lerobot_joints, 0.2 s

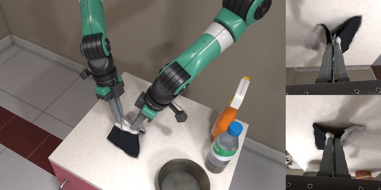R joints -36 -9 68 19 -44 -56, 156 -17 796, 9 35 -93, -98 18 -3, 3. L joints -29 -10 68 22 -46 -69, 159 35 795, 7 -35 -94, 99 10 4, 3. Torso joints 483. Base. Camera 586 215 1451, -62 -24 -74, -43 90 7
{"right_j1.pos": -36.1, "right_j2.pos": -9.3, "right_j3.pos": 67.8, "right_j4.pos": 19.3, "right_j5.pos": -43.7, "right_j6.pos": -56.4, "right_grip.pos": 4, "left_j1.pos": -29.5, "left_j2.pos": -9.9, "left_j3.pos": 68.0, "left_j4.pos": 21.8, "left_j5.pos": -46.5, "left_j6.pos": -68.8, "left_grip.pos": 3, "t1.pos": 482.8, "forward.pos": 0.0, "left.pos": 0.0, "turn_left.pos": 0.0}

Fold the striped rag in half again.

{"right_j1.pos": -44.1, "right_j2.pos": -17.5, "right_j3.pos": 84.4, "right_j4.pos": 5.2, "right_j5.pos": -42.4, "right_j6.pos": -40.8, "right_grip.pos": 5, "left_j1.pos": -35.8, "left_j2.pos": -18.6, "left_j3.pos": 85.0, "left_j4.pos": 12.1, "left_j5.pos": -43.5, "left_j6.pos": -57.9, "left_grip.pos": 0, "t1.pos": 482.9, "forward.pos": 0.0, "left.pos": -0.1, "turn_left.pos": 0.0}
